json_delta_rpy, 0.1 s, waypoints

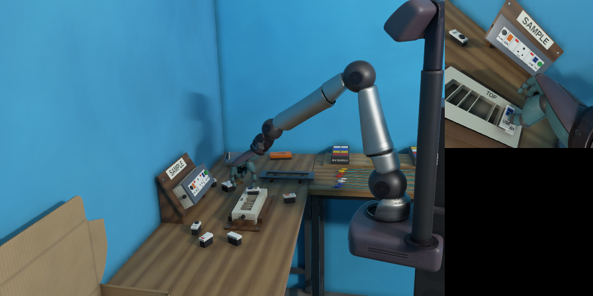R 562 31 886, 0 0 -100, 97 24 0, 35, tips 15 12 125, 15 81 126, 6 43 74, -10 40 66, -22 39 60. Base. Camera -152 1365 1465, 49 -83 -28, -87 -49 -7

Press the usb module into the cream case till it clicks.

{"arm": {"position": {"x": -0.4, "y": 0.7, "z": -19.0}, "rotation": {"roll": -0.7, "pitch": -0.2, "yaw": -0.4}, "grip": 0.36, "thumb": {"thumb_x": 0.0, "thumb_y": 0.6, "thumb_z": 0.0}, "index": {"index_x": 0.0, "index_y": 0.3, "index_z": 0.0}, "middle": {"middle_x": 0.0, "middle_y": 0.7, "middle_z": -0.6}, "ring": {"ring_x": 0.0, "ring_y": 0.0, "ring_z": 0.1}, "little": {"little_x": 0.2, "little_y": 0.0, "little_z": 0.1}}, "base": {"forward": 0.1, "left": 0.0, "turn_left": 0.0}}
